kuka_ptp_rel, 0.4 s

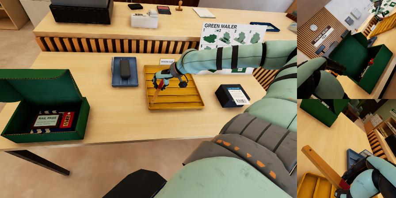R joints -20 101 3 119 97 -31 7, 389 -400 894, -1 -1 -100, 89 45 -1, 14, tips 13 25 104, 17 51 106, 3 52 105. L joints 3 81 3 116 132 -49 -33, 431 301 983, 23 -32 -92, -53 75 -40, 81, tips 13 10 103, 17 -89 104, 3 -89 105. Torso joints 237. Base. Head -41 46. Camera 120 -52 1355, 42 -45 -79, -64 -76 9

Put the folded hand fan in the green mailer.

R: PTP_REL {A1 30.45, A2 -17.45, A3 -20.03, A4 15.13, A5 -25.67, A6 -34.96, A7 50.80}
R: GRIP(0.0)
L: PTP_REL {A1 -0.04, A2 0.11, A3 -0.07, A4 -0.09, A5 0.24, A6 0.10, A7 -0.29}
